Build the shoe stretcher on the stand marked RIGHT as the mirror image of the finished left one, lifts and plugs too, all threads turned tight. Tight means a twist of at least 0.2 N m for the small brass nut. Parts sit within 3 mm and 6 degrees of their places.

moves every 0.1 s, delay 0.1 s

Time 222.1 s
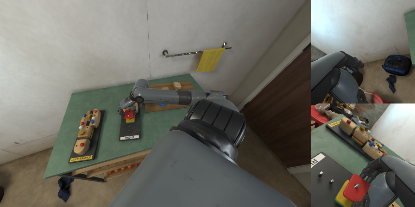C550 R456634342500600499401500490051t517512623i527580625m506580624r486542556e567586324 L358565199500600501578501437096t517513622i529394623m506393625r482393621e421577133 E448550

hold
R500510500
R500520500
R500521500
R500516500
R500508500
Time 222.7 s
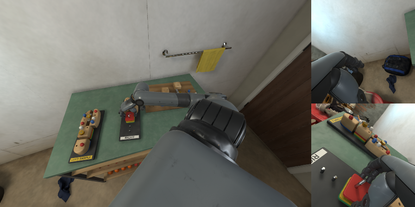C550 R456641342500600499401500490051t517512623i527580625m506580624r486542556e566588323 L358565199500600501578501437096t517513622i529394623m506393625r482393621e421577133 E448550

R501503500
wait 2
R500500500t501510499i500495499m500495499
Rt500504500i500498500m500498500
Rt500499500i500501500m500501500
Rt500499500i500501500m500501500
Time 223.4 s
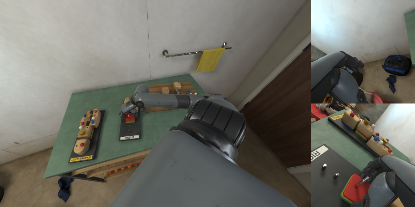C550 R457643342500600499401500490053t517512624i527581625m506581625r486542556e566589323 L358565199500600501578501437096t517513622i529394623m506393625r482393621e421577133 E448550

Rt500498500i500502500m500502500
Rt500498500i500502500m500502500
Rt500495500i500505500m500505500r500499502
Rt500496500r500499505
Rr500499505
Rr500499506
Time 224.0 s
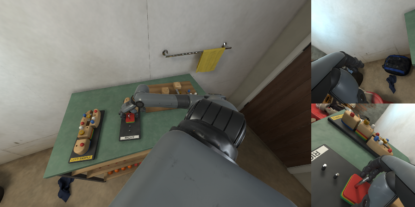C550 R457643342500600499401500490064t517506624i527586625m506586625r487541560e566589323 L358565199500600501578501437096t517513622i529394623m506393625r482393621e421577133 E448550

R500498500r500499505
R500487500t500501500r500499505
R502475501r500500503
R512468507
R524468515
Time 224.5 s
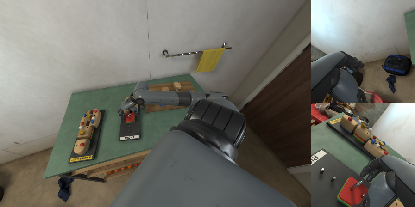C550 R459634343500600499400500490064t517507624i527587625m506587625r487540567e569584324 L358565199500600501578501437096t517513622i529394623m506393625r482393621e421577133 E448550

R538478525500499500500
R549491532
R554499536500499500500e526487482
R556501537500498500500
R556503537
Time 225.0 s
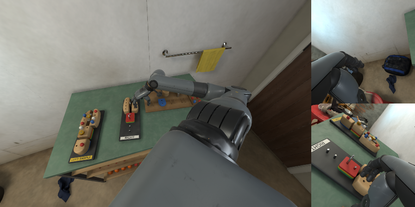C550 R484628359499600500401499488064t517507624i527587625m506587625r487540567e582575317 L358565199500600501578501437096t517513622i529394623m506393625r482393621e421577133 E448550

R555506536500498499500
R553509535
R549512532500499499500
R538514525
R524515516
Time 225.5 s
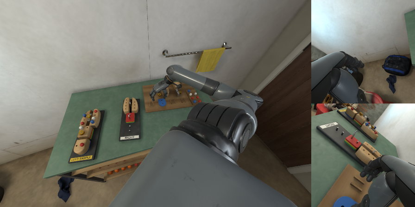C550 R510633376499600500401499486064t517507624i527587625m506587625r487540567e586576312 L358565199500600501578501437096t517513622i529394623m506393625r482393621e421577133 E448550

R511510507
hold
hold
R500500500
R500502500
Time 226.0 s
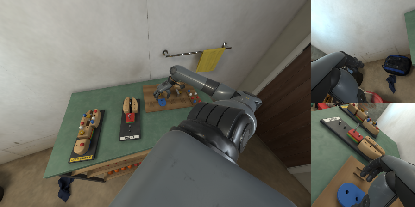C550 R513635378499600500401499486064t517507624i527587625m506587625r487540567e586576312 L358565199500600501578501437096t517513622i529394623m506393625r482393621e421577133 E448550

R500513501500499500500
R500525501
R500526500
R500520500
R500511500
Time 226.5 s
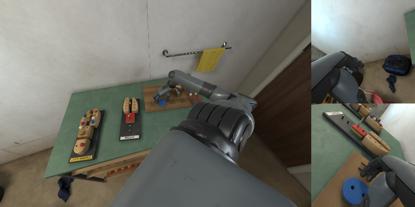C550 R512645378499600500401499485064t517507624i527587625m506587625r487540567e583580312 L358565199500600501578501437096t517513622i529394623m506393625r482393621e421577133 E448550

R500504499
hold
hold
Rt500503500i500497500m500497500
Rt500505500i499495500m500495500
Rt500505500i499495500m500495500
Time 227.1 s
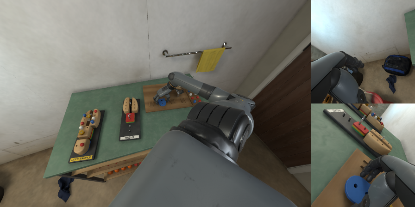C550 R512646378499600500401499485059t517509624i527584625m506584625r487540567e583580312 L358565199500600501578501437096t517513622i529394623m506393625r482393621e421577133 E448550

Rt500505500i500495500m500495500
Rt500499500i500499500m500495500
Rt500501500m500499500
Rt500506500i500498500m500499500r500500499
Rt501513499i500495500m500497499r500500497
R500498500t501515499i500493500m500495499
R500489500t501513499m500494499r500500497
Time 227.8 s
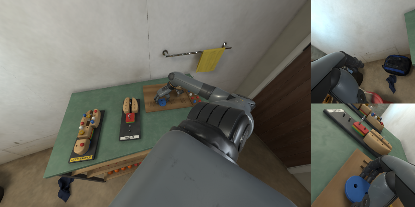C550 R512646378499600500401499485053t517512624i527582625m506581625r487540565e583580312 L358565199500600501578501437096t517513622i529394623m506393625r482393621e421577133 E448550

R499477499t501513499i499491500m500492499r500500497
R494463494i499491499r500500497e509484500
R487453486500501500500i499492499r500500497
R477453476t501514499r500500497
R469459467500501500500
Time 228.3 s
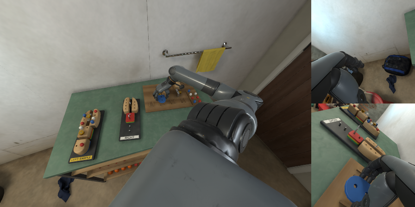C550 R509629374499600500401499486052t517512624i527581625m506580625r487540560e587573311 L358565199500600501578501437096t517513622i529394623m506393625r482393621e421577133 E448550

R462468461r500501498
R459477457499501500500e501491504
R457486455
R456493453500501501500r500501499
R455500453500501501500
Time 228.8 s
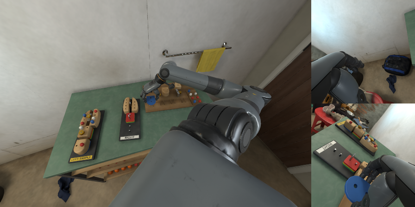C550 R487616352500600500401500487052t517511624i527581625m506580625r487541558e587569314 L358565199500600501578501437096t517513622i529394623m506393625r482393621e421577133 E448550

R456508454
R457517456500501501500
R460525459500502501500
R466535465
R473542472e477539500
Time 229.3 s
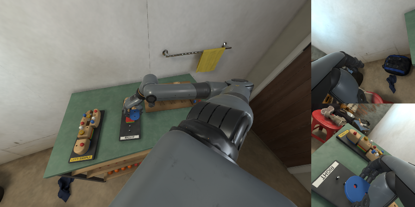C550 R465624329500600500401500490052t517511624i527581625m506580625r487542557e576573325 L358565199500600501578501437096t517513622i529394623m506393625r482393621e421577133 E448550

R484539483
R493531492
R498518497
hold
hold
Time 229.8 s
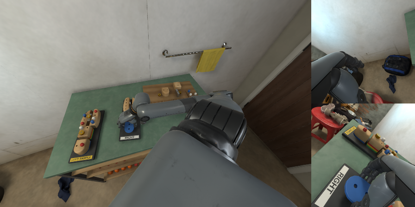C550 R458639322500600500401500490052t517511624i527581625m506580625r487542557e571584322 L358565199500600501578501437096t517513622i529394623m506393625r482393621e421577133 E448550

hold
R500502501
R500504501
R500505501
R500505501
R500506500
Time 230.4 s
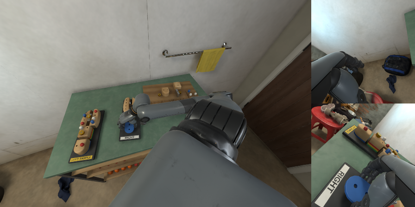C550 R458641323500600500401500490052t517511624i527581625m506580625r487542557e571585322 L358565199500600501578501437096t517513622i529394623m506393625r482393621e421577133 E448550

R500506500
R500506500
R500506500
R500506500
R500505500
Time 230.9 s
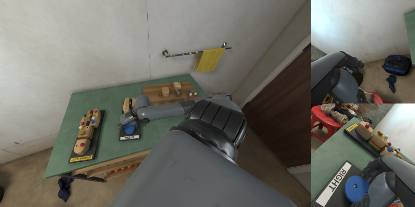C550 R458644322500600500401499490052t517511624i527581625m506580625r487542557e571586321 L358565199500600501578501437096t517513622i529394623m506393625r482393621e421577133 E448550

R500504500
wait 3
Rt500507500i500497500m500497500
R501500500t500501500i500500501m500500501
Rt500499500i500501500m500501500
Rt500499500i500501500m500502500
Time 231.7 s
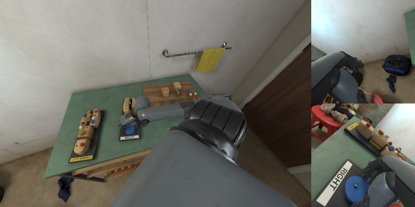C550 R458645323499600500401499490054t517510624i527582625m506580625r487542557e571586321 L358565199500600501578501437096t517513622i529394623m506393625r482393621e421577133 E448550

Rt500498500i500502500m500502500
Rt500497500i500503500m500503500
Rt500492500i501509500m500511500r500499503
R500498500i501510499m500514499r500499505
R499487501i501507499m500513499r500499505
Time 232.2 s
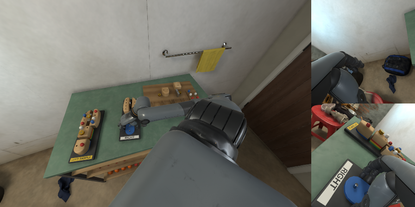C550 R458645322499600500401499490067t517505624i527588625m506587625r487541559e571586321 L358565199500600501578501437096t517513622i529394623m506393625r482393621e421577133 E448550

R500475504500501500500i500502500m500505500r500499506
R505466518500505500500m500499500r500499505
R511464534500510500500m500496500
R516469548499514500500m500497500
R520476555499516500500
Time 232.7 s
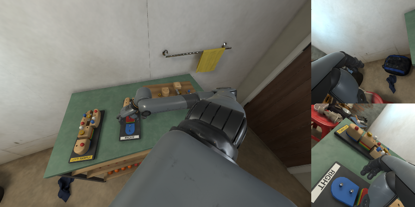C550 R462630333499600500400499500075t516501624i528592625m506593624r487540566e576576324 L358565199500600501578501437096t517513622i529394623m506393625r482393621e421577133 E448550

R523482559500517500500e513487495
R524485559501518500500
R526487559501520499500
R528489558500521499500
R531492558500521500500
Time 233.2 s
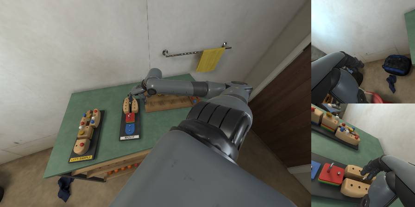C550 R475621364499600499406499534075t516501624i528592625m506592624r487540566e581571321 L358565199500600501578501437096t517513622i529394623m506393625r482393621e421577133 E448550

R532493557501521500500
R535495555501522499500
R537495554500523499500
R539497552500522499500
R541498551501522499500
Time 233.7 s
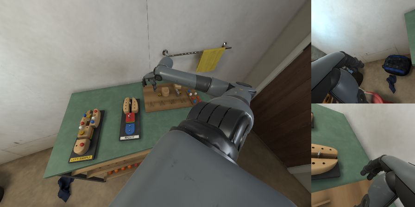C550 R494618393498600499427500568075t516501624i528592625m506592624r487540566e581571320 L358565199500600501578501437096t517513622i529394623m506393625r482393621e421577133 E448550

R544500548501522500500e499499501
R547501545501521500500
R551504541501520499500
R553506537501520499500
R555510531501518499500
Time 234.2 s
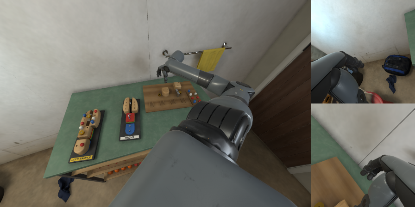C550 R519619417498600499458500591075t516501624i528592625m506592624r487540566e581572320 L358565199500600501578501437096t517513622i529394623m506393625r482393621e421577133 E448550

R557515525500517499500
R555523516500515499500
R548528508501512499500
R530531502501508500500e502509493
R512528500501504500500
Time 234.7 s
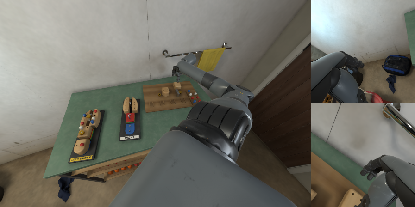C550 R547629426498600500484500599075t516501624i528592625m506592624r487540566e581576317 L358565199500600501578501437096t517513622i529394623m506393625r482393621e421577133 E448550

R502517499
R499506499500501499500
hold
hold
R500510499500499500500
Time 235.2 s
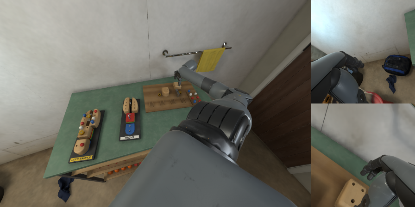C550 R548636426499600500487500599075t516501624i528592625m506592624r487540566e581577317 L358565199500600501578501437096t517513622i529394623m506393625r482393621e421577133 E448550

R499520499500498500500
R500522499
R500516500
R500508500
hold
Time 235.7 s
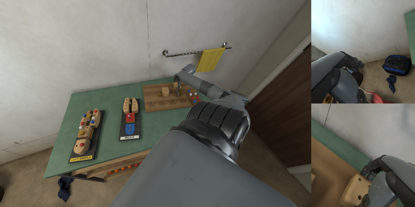C550 R548644426499600500485500599075t516501624i528592625m506592624r487540566e579581317 L358565199500600501578501437096t517513622i529394623m506393625r482393621e421577133 E448550

R500500499
hold
Rt500501500i500499500m500497500
Rt500504500i500496500m500495500
Rm500495500
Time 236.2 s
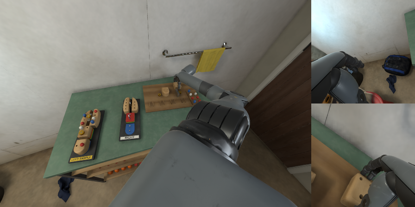C550 R548644426499600500485500599073t517501624i528592625m506591624r487540566e579581317 L358565199500600501578501437096t517513622i529394623m506393625r482393621e421577133 E448550

Rt500504500i500496500m500495500
Rt500503500i500496500m500495500
Rt501500500m500500501
Rt500499500i500501500m500501500
Rt500507500i500499500m500497500
Rt500515500i500495500m500493499r500500497
Rt501520499i499491499m500490498
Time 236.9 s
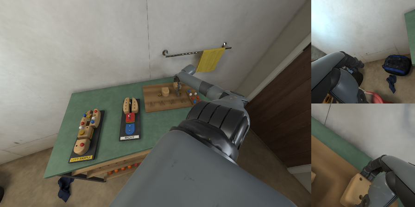C550 R548644426499600500485500599065t517505624i527587625m506587625r487540566e579581317 L358565199500600501578501437096t517513622i529394623m506393625r482393621e421577133 E448550

R500498500t501518499r500500497
R499489500t501518499i499490500m500489499r500500497
R496477499m500489499r500500497
R484466494r500500497
R469462487t501519499r500500497
